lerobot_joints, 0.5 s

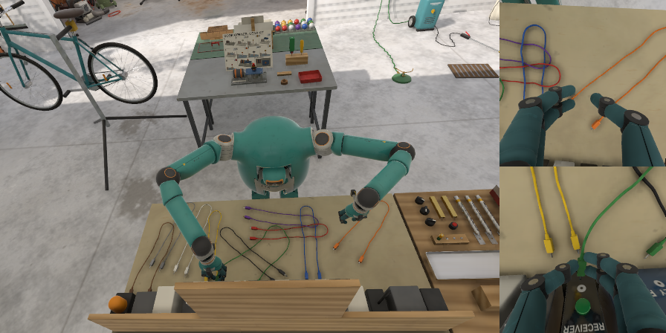R joints 115 66 -109 86 110 -60 -55, 575 -262 918, 12 7 -99, -4 100 6, 6, tips 0 -14 144, 12 9 146, -12 9 146. L joints 82 89 -54 115 112 -99 -41, 370 311 995, -22 -5 -97, -2 100 -5, 22, tips 0 20 145, 12 -19 146, -12 -19 146. Torso joints 450. Base. Camera 977 -11 2038, -67 -8 -74, -1 100 -10
{"right_j1.pos": 115.2, "right_j2.pos": 65.9, "right_j3.pos": -109.4, "right_j4.pos": 86.3, "right_j5.pos": 109.5, "right_j6.pos": -60.4, "right_j7.pos": -55.2, "right_grip.pos": 5, "right_thumb_x.pos": 0.0, "right_thumb_y.pos": -13.8, "right_thumb_z.pos": 144.2, "right_index_x.pos": 11.5, "right_index_y.pos": 9.4, "right_index_z.pos": 145.9, "right_middle_x.pos": -11.5, "right_middle_y.pos": 9.3, "right_middle_z.pos": 146.4, "left_j1.pos": 81.9, "left_j2.pos": 89.1, "left_j3.pos": -54.5, "left_j4.pos": 115.3, "left_j5.pos": 111.8, "left_j6.pos": -98.7, "left_j7.pos": -40.7, "left_grip.pos": 17, "left_thumb_x.pos": 0.0, "left_thumb_y.pos": 20.1, "left_thumb_z.pos": 145.2, "left_index_x.pos": 11.5, "left_index_y.pos": -18.8, "left_index_z.pos": 146.2, "left_middle_x.pos": -11.5, "left_middle_y.pos": -18.8, "left_middle_z.pos": 146.2, "t1.pos": 449.7, "forward.pos": 0.0, "left.pos": 0.0, "turn_left.pos": 0.0}

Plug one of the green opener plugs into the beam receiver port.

{"right_j1.pos": 113.3, "right_j2.pos": 63.6, "right_j3.pos": -108.6, "right_j4.pos": 81.7, "right_j5.pos": 109.9, "right_j6.pos": -60.5, "right_j7.pos": -58.0, "right_grip.pos": 0, "right_thumb_x.pos": 0.0, "right_thumb_y.pos": -0.9, "right_thumb_z.pos": 139.3, "right_index_x.pos": 11.5, "right_index_y.pos": -1.1, "right_index_z.pos": 141.9, "right_middle_x.pos": -11.5, "right_middle_y.pos": -2.3, "right_middle_z.pos": 141.4, "left_j1.pos": 81.9, "left_j2.pos": 89.0, "left_j3.pos": -54.5, "left_j4.pos": 115.2, "left_j5.pos": 111.8, "left_j6.pos": -98.7, "left_j7.pos": -40.7, "left_grip.pos": 17, "left_thumb_x.pos": 0.0, "left_thumb_y.pos": 20.2, "left_thumb_z.pos": 145.1, "left_index_x.pos": 11.5, "left_index_y.pos": -19.0, "left_index_z.pos": 146.3, "left_middle_x.pos": -11.5, "left_middle_y.pos": -19.0, "left_middle_z.pos": 146.3, "t1.pos": 449.7, "forward.pos": 0.1, "left.pos": 0.0, "turn_left.pos": 0.0}
